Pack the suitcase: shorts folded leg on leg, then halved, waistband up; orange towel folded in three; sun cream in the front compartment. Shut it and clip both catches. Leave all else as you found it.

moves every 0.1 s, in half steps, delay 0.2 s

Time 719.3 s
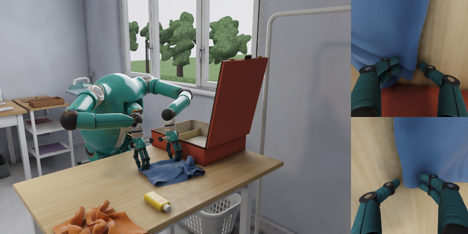C515 R455653584512598483556479420037t500473645i512527647m488526646e380588564 L493655612511598482444521580037t500528645i512473646m488474647e513584692

Rt500505500i500495500m500496500 Lt500496500m500505500
Rt500505500i500494500m500496500 Lt500496500i500505500m500506500
Rt500505500i500494500m500496500 Lt500496500i500505500m500506500
Rt500505500i500494500m500495500 L500504500t500496500i500505500m500506500
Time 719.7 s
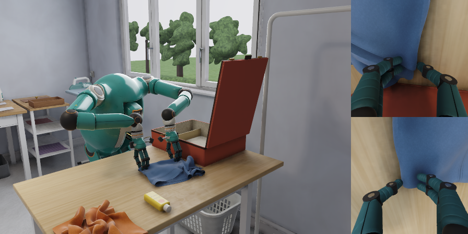C515 R455653584512598483556479420027t500478645i512523647m488522646e380588564 L493655612511598482444521580027t500523645i512478646m488479647e513584692

R498504501t500505500i500493499m500495500 L500506500t500496500i500505500m500506499
Rt500505500i500493499m500495500 L500506500t500496500i500505500m500506499
R500504500t500506500i500493499m500495500 L500506500t500496500i500505500m500506500
Rt500506499i500498499m500495500 L500506500t500496500i500505500m500505500
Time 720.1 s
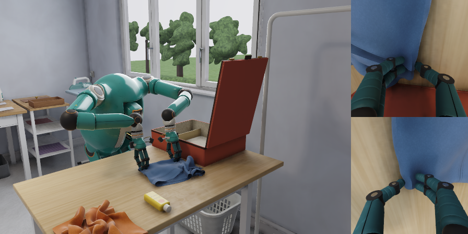C515 R455653584512598483556479420019t500483646i512520647m488518647e380588564 L493655612511598482444521580017t500518645i512483647m488485647e513584692

R500504500t500507499m500494500 L500506500t500496500i500506500m500505500
Rt500507499m500493499 Lt500496500i500506499m500507499
R500504500t500502499m500492499 Lt500495500i500507499m500507499
Rt500502499m500496498 L501506502t500495500i500502499m500507499
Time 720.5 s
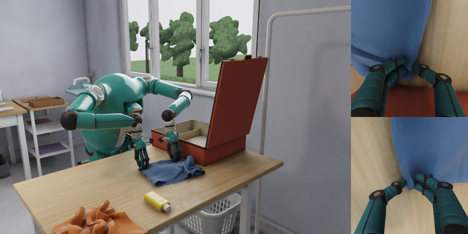C515 R455654584512598483556479420013t500488646i512520647m488516648e380588564 L493656612511598482444521580009t500514646i512486648m488490647e513585691

Rt500513494i500490496m500488495 Lt500499500m500507499
R500504500t500523488i500482493m500481491 L501506502m500508499
Rt500529483i500477490m500475488 Lt500493497i500506498m500507497
Ri500479492m500478490 Lt500482491i500514494m500514492
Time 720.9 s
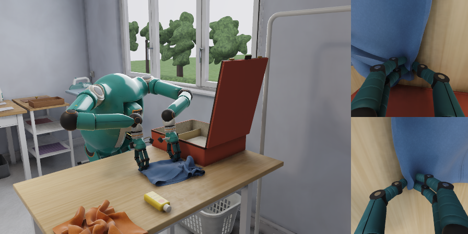C515 R455654584512598483556479420006t500491645i512517646m488513646e380588564 L493656612511598482444521580007t500514646i512487647m488493649e513585692

R501504502t500524485 Lt500473485i500522490m500522487
L500504503t500472484i500523489m500524486
R500504500 Lm500523487
L501506502i500521490
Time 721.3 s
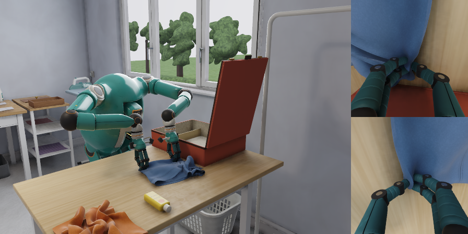C515 R455654584512598483556479420003t500493644i512515645m488511646e380588564 L493656612511598482445521580001t500510644i512490646m488494647e513584692

hold
hold
R500504500
hold
hold
hold
R500506500
hold
R498504501
hold
R500504500
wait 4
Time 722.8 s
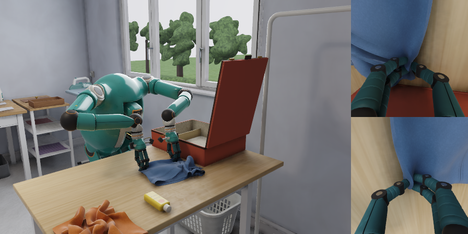C515 R455654584512598483556479420003t500493644i512515645m488511646e380588564 L493656612511598482444521580001t500510644i512490646m488494647e513584692

hold
R500506500
hold
R498504501
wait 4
R499494498500500500500 L500494500502498499500
R499482496497498500500 L499482498500498497500
R500466490496498498500 L498466494497498497500
R500454487495498497500 L498454491495496497500
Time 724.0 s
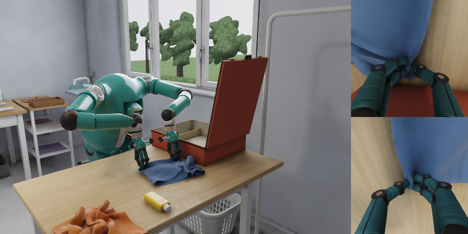C515 R455652584513598482556478420002t500493644i512514645m488511646e380587564 L493654612513598482444522580000t500510644i512490646m488494647e513583691

R500450487495496497500 L498450488495496497500
R500452484495496497500 L500452487496496495500
R502454483493498495500 L501452486495496494500
R504454483493498495500 L502454483492498494500
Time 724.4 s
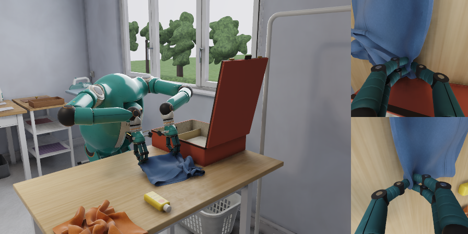C515 R455642581516596479557473422002t500493644i512513645m488511646e377581564 L493643610516596479442526577000t500510644i512491646m488494647e513577690

R506456479491498495500 L506456482492498494500
R509456477491498495500 L508456481492498494500
R511458476492498494500 L508456478492498494500
R511458473492498494500 L508456475492498494500
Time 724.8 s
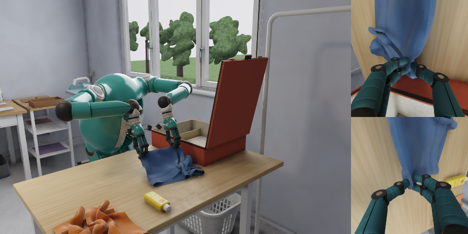C515 R456632576520594473557466425002t500493644i512513645m488511646e376576564 L495633606521594474443534575000t500510644i512491646m488494647e512572689

R511458473492498494500 L508458475492500494500
R512458474492498494500 L511458476492500494500t500475485
R514458473491498492500 L511460476491498495500
R514458473489498493500 L512458477489498493500
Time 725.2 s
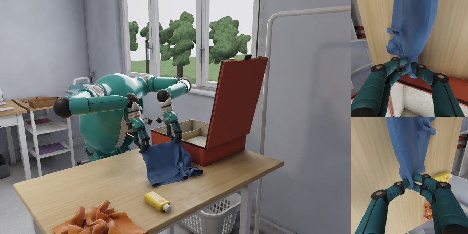C515 R459621569526591467556458429002t500493644i512513645m488511646e374572564 L497623599526591468444542571000t500509644i512491646m488494647e510567688

R514458476491498495500 L513458479491498492500
R515458477492498494500 L513456479491498492500
R517458473491498492500 L512458477492498494500
R518458472491498492500 L515458477492498494500
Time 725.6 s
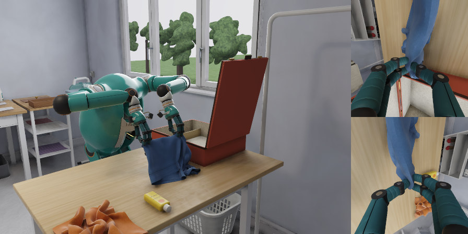C515 R462613565530588462555452432002t500493644i512513645m488511646e374569564 L500614595531587463445549568000t500509644i512491646m488494647e509562687

R520458474491498492500 L515456477491498492500
R518458475491498492500 L515456477491498492500
R515458480492498494500 L512456483491498492500
R512456483492498494500 L508456488491498492500
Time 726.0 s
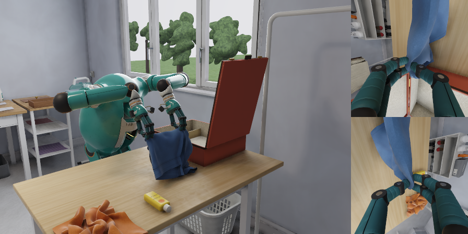C515 R467603558536582456553443437001t500493644i512513645m488511646e375567564 L504604589537583457447556563000t500509644i512491646m488494647e507558685

R508454491491498492500 L506454492492498494500
R503452497492500494500 L503454497492498494500
R501450502493500495500t500523486 L501450502493500495500
R503452503493500495500 L503450503495500497500
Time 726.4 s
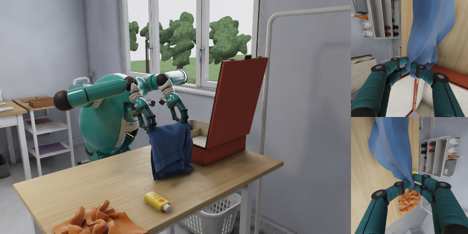C515 R469592556540578452551437441001t500493644i512513645m488511646e375565564 L505594587542578453449563559000t500509644i512491646m488494647e505553685

R504454502 L503454503496500495500
R504460502497500497500 L501460502496500495500
R503470503497500497500 L501470502
R501480502496500498500 L503478503497500497500
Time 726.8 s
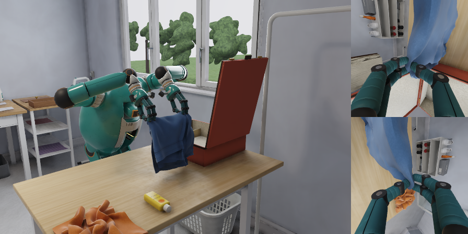C515 R469583556543575450549434443001t500493644i512513645m488511646e377562565 L505584588544575451451566557000t500509644i512491646m488494647e505548687

R501488502
hold
L500500500
hold
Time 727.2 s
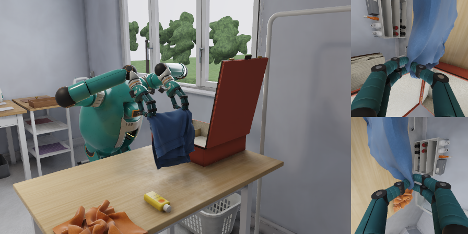C515 R470581557543575449549433444001t500494644i512513645m488511646e378562565 L506582588544574450452567557000t500509644i512491646m488494647e505547687

hold
hold
hold
hold
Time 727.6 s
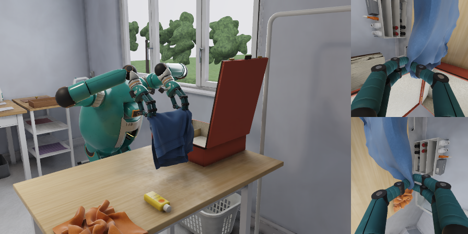C515 R470581557543575449549433444001t500494644i512513645m488511646e378562565 L506582588544574450452567557000t500509644i512491646m488494647e505547687

hold
E495487
E485462
E473432
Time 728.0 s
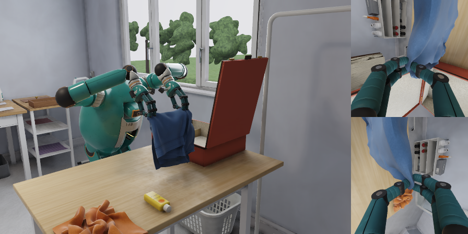C515 R470581557543575449549433444001t500494644i512513645m488511646e378562565 L506582588544574450452567557000t500509644i512491646m488494647e505547687

E465414
E466417
E476442
hold
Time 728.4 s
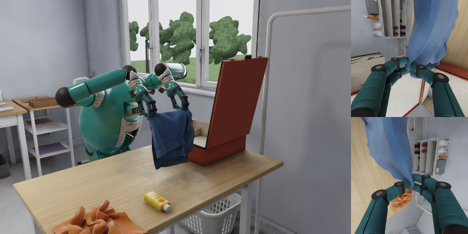C515 R470581557543575449549433444001t500494644i512513645m488511646e378562565 L506582588544574450452567557000t500509644i512491646m488494647e505547687

hold
hold
hold
hold
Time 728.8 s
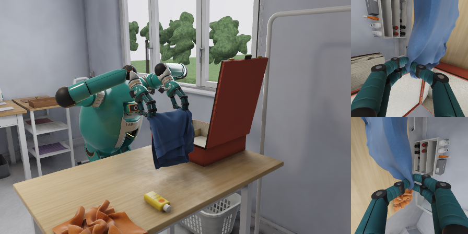C515 R470581557543575449549433444001t500494644i512513645m488511646e378562565 L506582588544574450452567557000t500509644i512491646m488494647e505547687

hold
hold
hold
hold
hold
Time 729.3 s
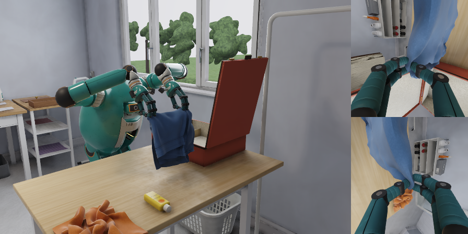C515 R470581557543575449549433444001t500494644i512513645m488511646e378562565 L506582588544574450452567557000t500509644i512491646m488494647e505547687

hold
hold
R502500501 L500500503
R508500506500498500500 L506500508 B500498498
R517498511 L514500515499498502500 B500497494
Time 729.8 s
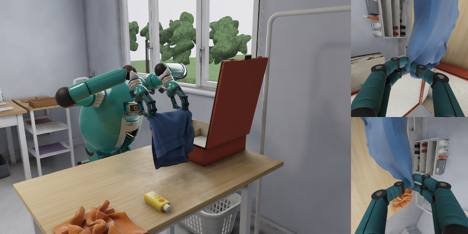C515 R470581557543575449549433444001t500494644i512513645m488511646e378562565 L506582588544574450452567557000t500509644i512491646m488494647e505547688

R522498514501496498500 L519500518500496500500 B499495491
R529500519500494500500 L525498523500494500500 B499494489
R535500524500494500500 L530498530500494500500 B499493487
R544500528500494500500 L535500536500494500500 B499492484
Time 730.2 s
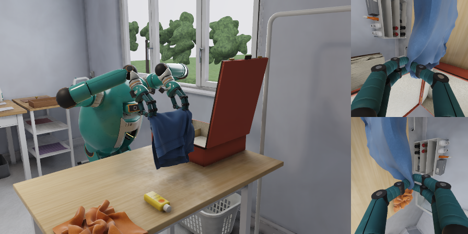C515 R470581557543575450549433443001t500494644i512513645m488511646e379563563 L506582588544574450452567556000t500509644i512491646m488494647e507547687

R549500531498494499500 L542500541500492500500 B499491482
R551498535498492499500 L544498544500492500500 B499490480
R554498538500492500500 L544500548500492500500 B498489479
R558500540500492500500 L548500550500492500500 B498488478
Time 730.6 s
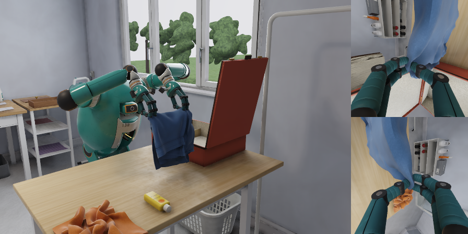C515 R470581557543574449549433444001t500494644i512513645m488511646e381565561 L506582588544574450451567556000t500509644i512491646m488494647e510547686

R557500540500490500500 L549498552500492500500 B499488478
R560498540500490500500 L550498551502490501500 B499488478
R560498539498492499500 L549502549502490501500 B498488478
R557500538499492497500 L547500549500492500500 B498488478
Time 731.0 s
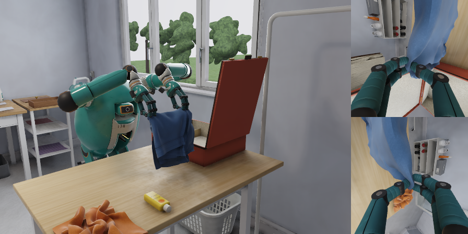C515 R470581557543575449549434443001t500493644i512513645m488511646e382566560 L506582588544574450452567556000t500509644i512491646m488494647e512547685

R552498538501490498500 L544498547500492500500 B499489479
R550498534500492500500 L542498543500492500500 B499490481
R549500532500492500500 L542500540500492500500 B499491482
R541500529500494500500 L537500536500494500500 B499492484
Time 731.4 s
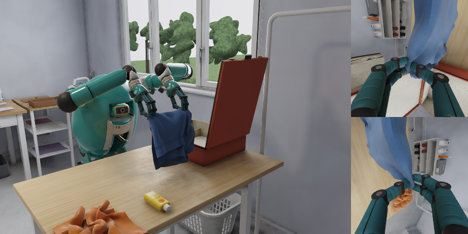C515 R469581557543575449549433443001t500494644i512513645m488511646e381566560 L505582588544575450451567557000t500509644i512491646m488494647e514547684

R534500525498494499500 L529498531500494500500 B499493487
R528498519 L521500524 B499494489
R522498513500498500500 L517500520500496500500 B499495491
R514500509500498500500 L512500512 B500497494
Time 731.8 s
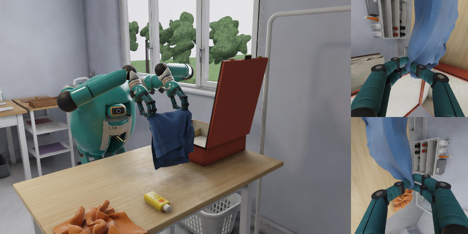C515 R469581557543574449549433444001t500493644i512513645m488511646e380566561 L505582588544575450451567556000t500509644i512491646m488494647e514547683

R506500505 L506500505
hold
hold
L499498502
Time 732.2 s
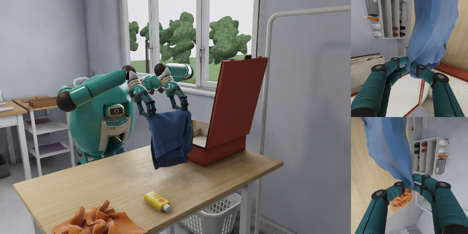C515 R469581556543574449549433444001t500493644i512513645m488511646e380565561 L505582588544575450451567557000t500509644i512491646m488494647e514547683

hold
hold
hold
hold
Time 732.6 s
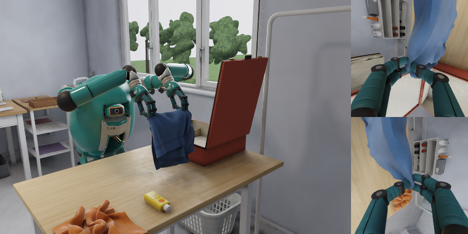C515 R469581556543574449548433444001t500493644i512513645m488511646e380565561 L505582588544575450451567557000t500509644i512491646m488494647e514547683

hold
hold
hold
hold
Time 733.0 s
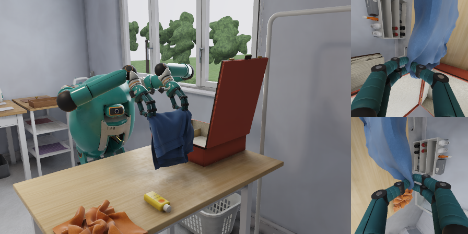C515 R469581556543574449549433444001t500493644i512513645m488511646e380565561 L505582588544575450451567557000t500509644i512491646m488494647e514547683

hold
hold
hold
hold
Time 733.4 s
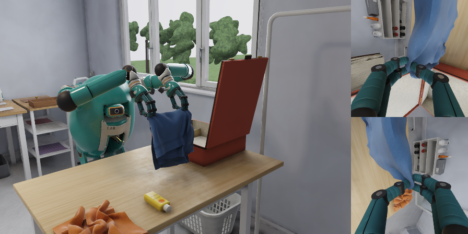C515 R469581556543574449548433444001t500493644i512513645m488511646e380565561 L505582588544575450451567557000t500509644i512491646m488494647e514547683

hold
hold
hold
hold
hold
